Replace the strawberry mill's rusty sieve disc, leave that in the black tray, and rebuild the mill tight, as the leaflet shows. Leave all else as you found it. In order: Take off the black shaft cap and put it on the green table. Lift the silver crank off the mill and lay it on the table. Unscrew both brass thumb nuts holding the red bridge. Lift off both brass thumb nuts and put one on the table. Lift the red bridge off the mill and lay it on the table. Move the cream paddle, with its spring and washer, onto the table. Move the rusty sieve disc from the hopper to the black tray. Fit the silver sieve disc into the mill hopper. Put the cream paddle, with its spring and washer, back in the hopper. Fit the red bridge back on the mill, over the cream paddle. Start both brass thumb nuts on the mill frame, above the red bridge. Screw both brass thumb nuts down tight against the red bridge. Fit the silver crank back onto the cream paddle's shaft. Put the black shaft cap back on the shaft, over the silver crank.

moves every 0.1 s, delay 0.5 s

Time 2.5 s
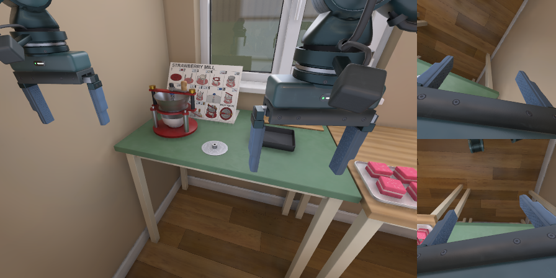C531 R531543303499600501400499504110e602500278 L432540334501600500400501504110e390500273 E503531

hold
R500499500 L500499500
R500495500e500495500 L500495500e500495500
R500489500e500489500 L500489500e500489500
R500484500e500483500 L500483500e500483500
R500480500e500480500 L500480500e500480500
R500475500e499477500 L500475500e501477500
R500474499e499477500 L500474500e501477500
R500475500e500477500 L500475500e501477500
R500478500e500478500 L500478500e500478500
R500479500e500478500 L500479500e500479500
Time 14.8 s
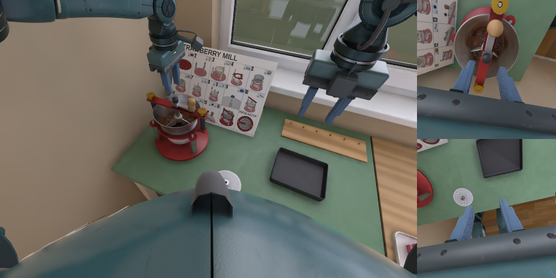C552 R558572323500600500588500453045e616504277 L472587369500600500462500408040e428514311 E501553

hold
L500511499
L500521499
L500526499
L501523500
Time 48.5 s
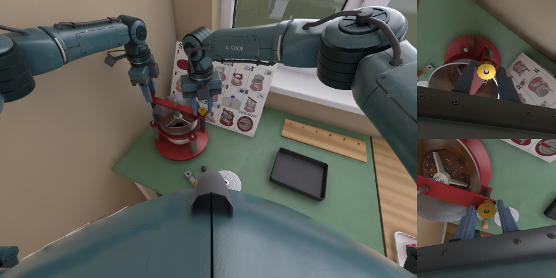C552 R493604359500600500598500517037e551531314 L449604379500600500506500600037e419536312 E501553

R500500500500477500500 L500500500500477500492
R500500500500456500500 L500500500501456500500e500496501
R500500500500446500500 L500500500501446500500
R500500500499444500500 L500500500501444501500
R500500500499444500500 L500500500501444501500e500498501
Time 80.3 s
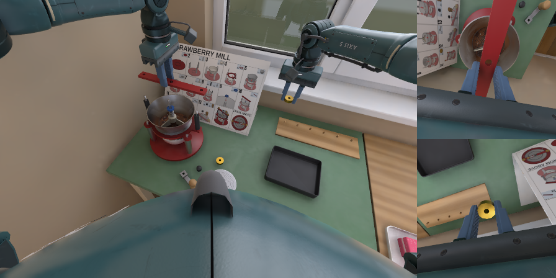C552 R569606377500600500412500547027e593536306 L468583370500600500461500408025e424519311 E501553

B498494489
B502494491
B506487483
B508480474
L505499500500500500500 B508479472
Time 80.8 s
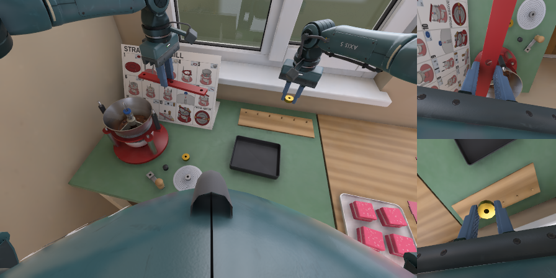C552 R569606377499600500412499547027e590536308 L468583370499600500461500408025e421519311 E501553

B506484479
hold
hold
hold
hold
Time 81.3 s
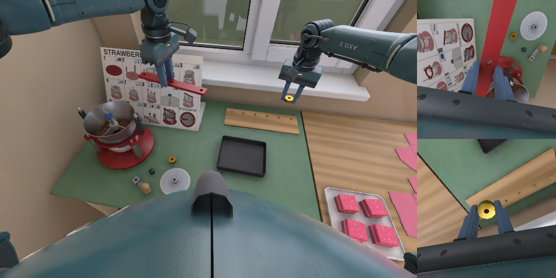C552 R569606377500600500412500547027e591536306 L468583370500600500461500408025e422519311 E501553

L502500500
hold
hold
R502500499 L500502499
R513500493 L500514497
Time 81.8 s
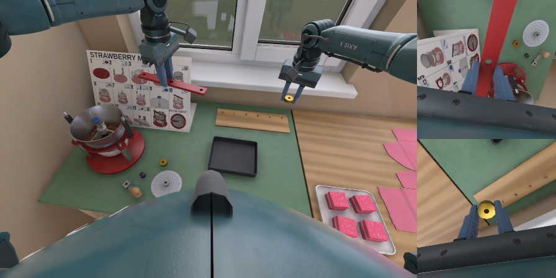C552 R569605377500600500412500547027e592536306 L468583371500600500462500408025e423519311 E501553

R525500487500501500500 L499528495
R530500484500502500500 L499541492500499500500
R528500484 L499548491
R518500490 L499552490500499500500e498522502
R509499496 L499552491500498500500e500521501
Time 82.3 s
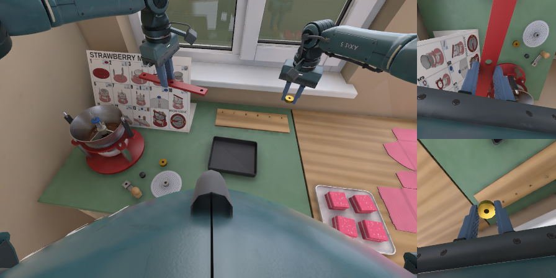C552 R571606376500600500412500547027e594536305 L468585370500600500462500408025e423520311 E501553

L499551491e502522502
L499550491500499499500e502526501
L499550491500499499500e503527500
L499551490500498500500e505528499
L499550491e507528498
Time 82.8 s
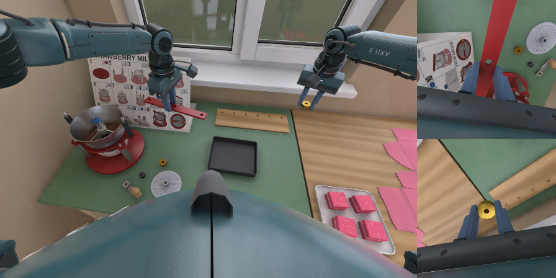C552 R582606370500600500412500548027e603535299 L468608366500600500463500407025e421529312 E501553

L499549492e510528498
R500500499 L500541494
L500532496500499500500
L500520498
L500513500
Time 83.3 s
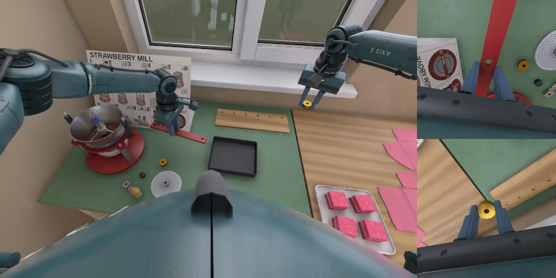C552 R583606370500600500412500548027e604535299 L467638361500600500466500406025e424546312 E501553

L500506501
R500500500
hold
hold
L500500500
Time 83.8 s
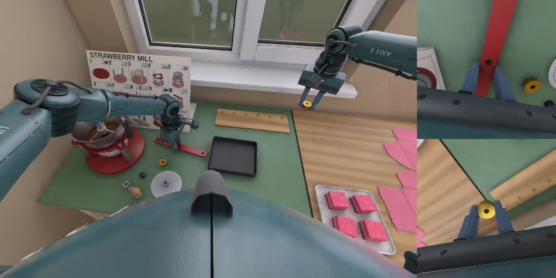C552 R583606370500600500412500548027e604535299 L467653359500600499467499406025e428555311 E501553

hold
hold
hold
L500500500500500500514
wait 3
L500499500500500500491
L499488501500503500500
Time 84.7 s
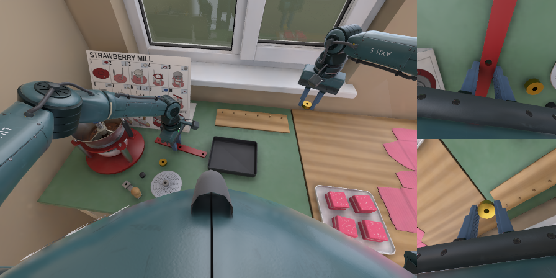C552 R583606370500600500412500548027e604535299 L467653359500600500467500406025e428556311 E501553

L497473502500506500500
L489457505500512500500
L480447510500519500500e474466499
L471444513500524500500e473466497
L465446513499527500500e472471493
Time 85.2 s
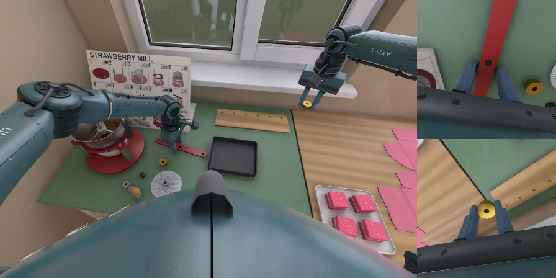C552 R583606370500600500412500548027e604535299 L467653359500600500467500406032e428556311 E501553

L459450511499530500500e471474490
L455452510499532500500
L452456505499532500500
L449458501499532500500
L446462494499531500500
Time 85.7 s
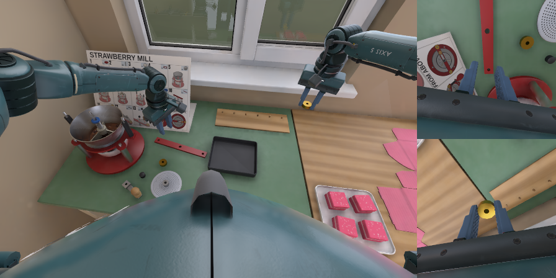C552 R583606370500600500412500548027e604535299 L456625364500600500435500424030e414540310 E501553

L446465488500530500500e465484472
L446471482500527500500e466486470
L450479477499523500500
L461492478499517500500
L474503482500512500500
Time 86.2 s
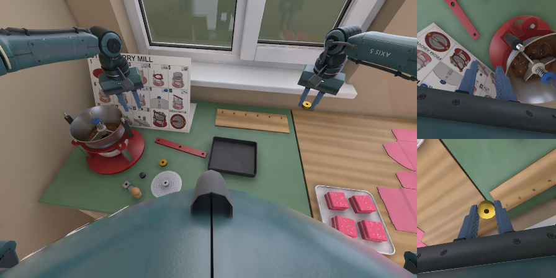C552 R583606370500600500412500548027e604535299 L430602366500600500404500472030e397530300 E501553

L487507490
L495504496499502500500
hold
hold
L501509501
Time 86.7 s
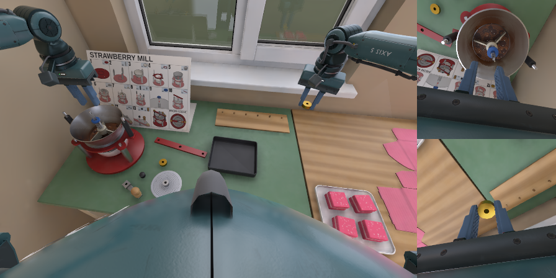C552 R583606370500600500412500548027e604535299 L408593356501600500400501507030e384526287 E501553

L502517501500500501500
L501519501
L500516500
L500512500
L500509500
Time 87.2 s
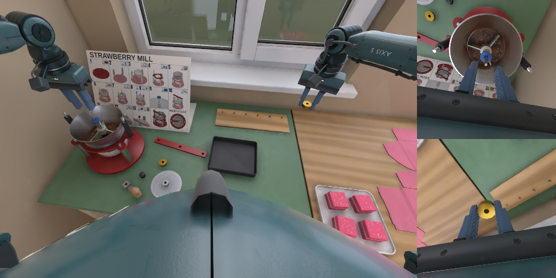C552 R583606370500600500412500548027e604535299 L406595355501600500401501511030e381527284 E501553

L500505500
hold
hold
L500500500500500500470
hold
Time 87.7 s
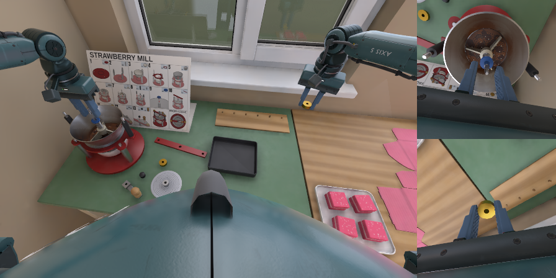C552 R583606370500600500412500548027e604535299 L406604355500600500401500511030e382530286 E501553

hold
hold
hold
hold
hold
hold
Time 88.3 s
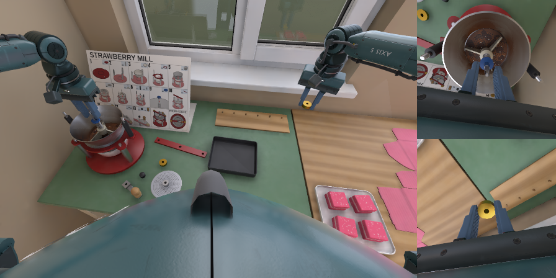C552 R583606370500600500412500548027e604535299 L406604355500600500401500511021e382530286 E501553

L500492500
L500485500e499490497
L500481500
L500483500
L500489500
hold
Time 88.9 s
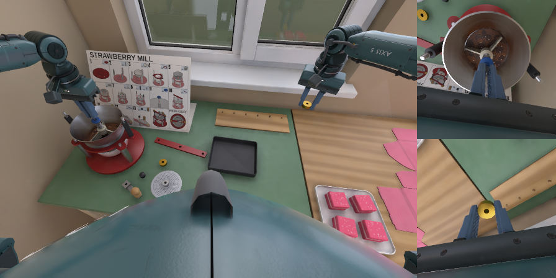C552 R583606370500600500412500548027e604535299 L406604355500600500401500511006e382530286 E501553

hold
hold
L500486500
L500471500
L502459500
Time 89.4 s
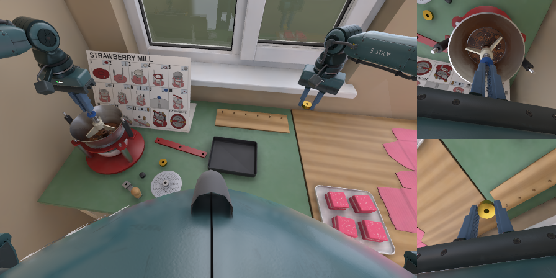C552 R583606370500600500412500548027e604535299 L406597355500600500401500511006e382527285 E501553

L507457497
L520457490
L535462482500499500500e502482497
L547477475e502484497
L554494471
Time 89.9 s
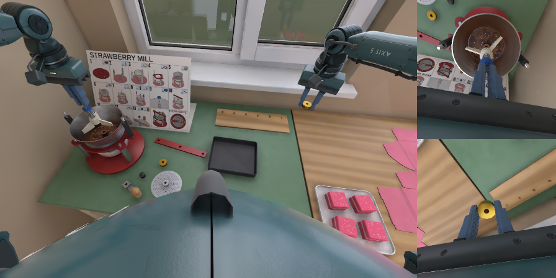C552 R583606370500600500412500548027e604535299 L406589355500600500401500511006e382525284 E501553

L556508470
L555516471
L554522472500499499500
L553525472e517499518
L552528472e522500522
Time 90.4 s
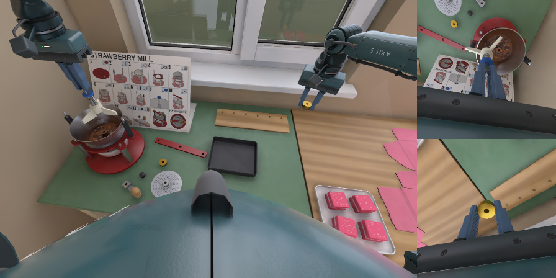C552 R583606370500600500412500548027e604535299 L422571346499600500401499510006e382517283 E501553

L551530473e526503525
L550533474e529507527
L548535475e534509528
L547536476500499499500
L546538476
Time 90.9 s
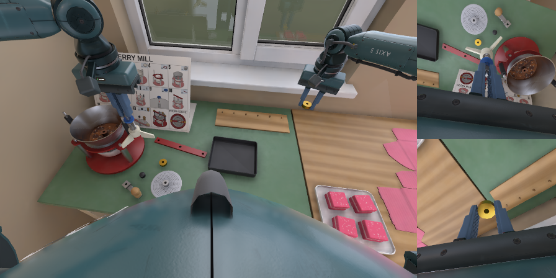C552 R583606370500600500412500548027e604535299 L451581331499600500400499509006e388517289 E501553

L543540476
L541542477
L537544481e543527516
L531545484e540527512
L520540490
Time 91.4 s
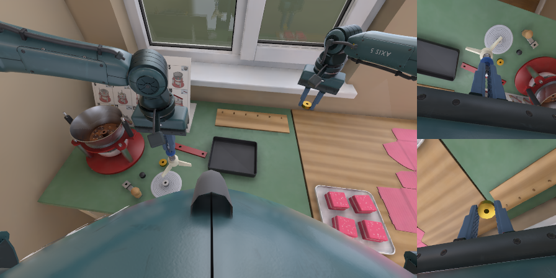C552 R583606370500600500412500548027e604535299 L477600318500600500400500508006e404521303 E501553

L509532495
L502522499
L501514499
L500506500
L500502500
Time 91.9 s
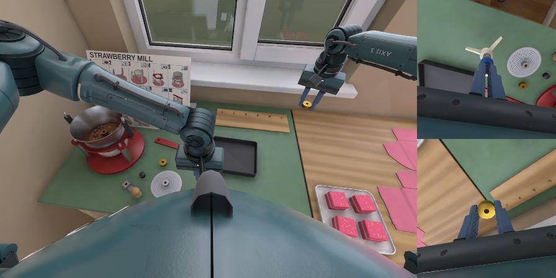C552 R583606370500600500412500548027e604535299 L496622308500600500400500508006e427534314 E501553

hold
hold
L500500500
hold
hold
hold
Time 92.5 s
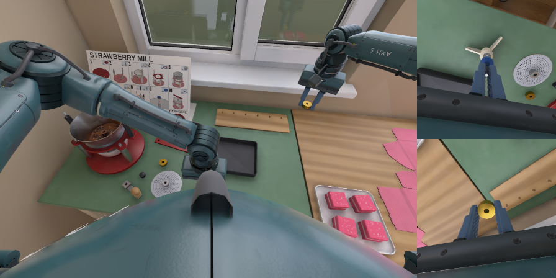C552 R583606370500600500412500548027e604535299 L497631307500600500400500508006e431541314 E501553

L500500500500500500514
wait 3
L499495500500500500520
L499483500
L493472501
L477468503
L462470505
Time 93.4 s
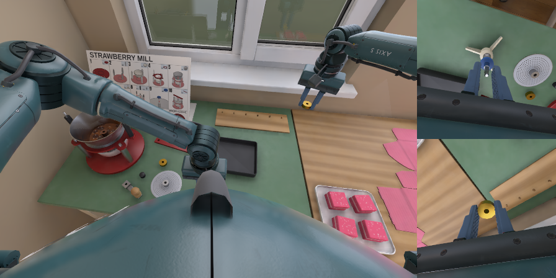C552 R583606370500600500412500548027e604535299 L498631307500600500400500508020e431541314 E501553

L454475508e453477484
L450480511e452481479
L449484514e452484475
L448487516
L449488518
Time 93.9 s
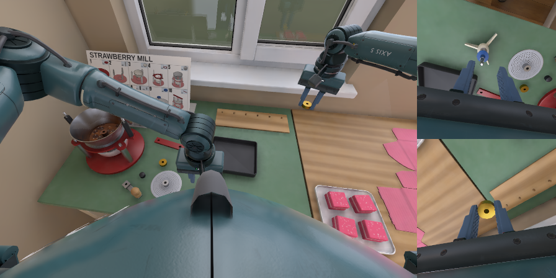C552 R583606370500600500412500548027e604535299 L493621308500600500400500508040e424535313 E501553

L450490520500501501500
L450491523
L450492525
L452492526e481498477
L453493528e485499481
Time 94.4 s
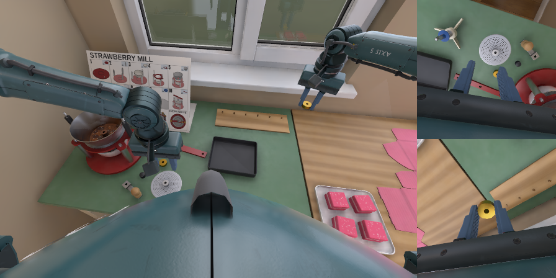C552 R583606370500600500412500548027e604535299 L467611314501600500400501508040e399526301 E501553

L455495530500501501500e490501487
L456497532e494501492
L456498535
L458500537
L461503537500501500500
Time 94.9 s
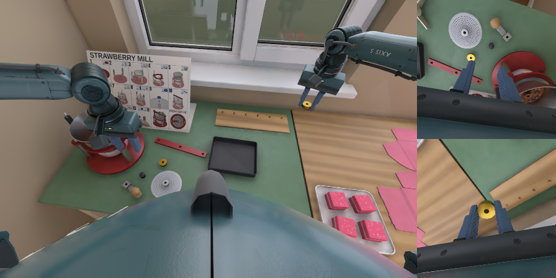C552 R583606370500600500412500548027e604535299 L441605326500600500400500509040e383525286 E501553

L467507534
L475512528
L485513518
L494508508
hold
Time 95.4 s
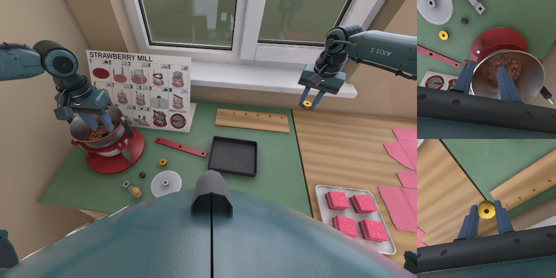C552 R583606370500600500412500548027e604535299 L416604345500600500400500510040e381526283 E501553

hold
L500510499
L499521499e503505504
L500528499
L500527500
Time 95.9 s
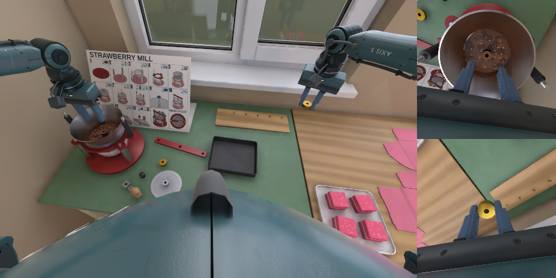C552 R583606370500600500412500548027e604535299 L406608355501600500401501511040e384529287 E501553

L500526499
L500523500
L500517500
L500511500
L500506500
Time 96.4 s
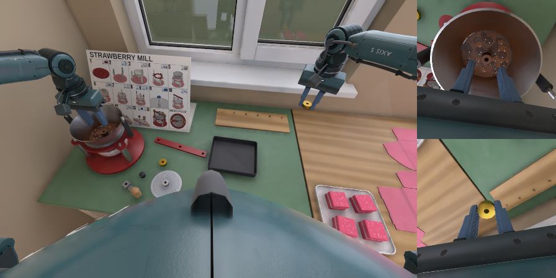C552 R583606370500600500412500548027e604535299 L406615355500600500401500511040e385531289 E501553

hold
L500500500
L500499500500500500494
hold
L500500500500500500494
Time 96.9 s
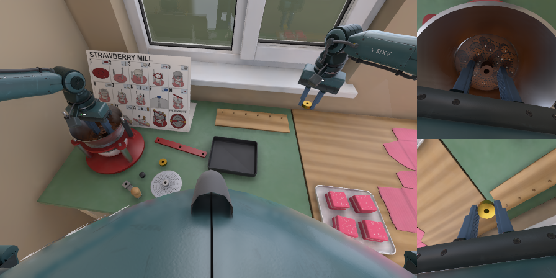C552 R583605370500600500412500548027e604535299 L406626355500600500401500511040e386537291 E501553

hold
L500500500500500500494
hold
L500500500500500500494
hold
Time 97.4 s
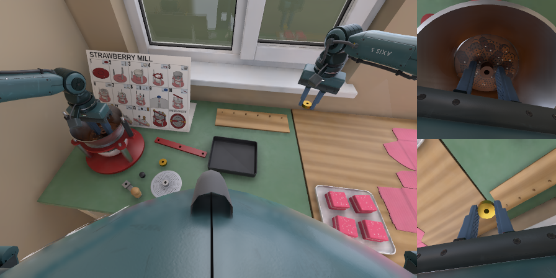C552 R583605370500600500412500548027e604535299 L406626355500600500401500511030e386537291 E501553

hold
hold
L500493500
L500485500
L500481500
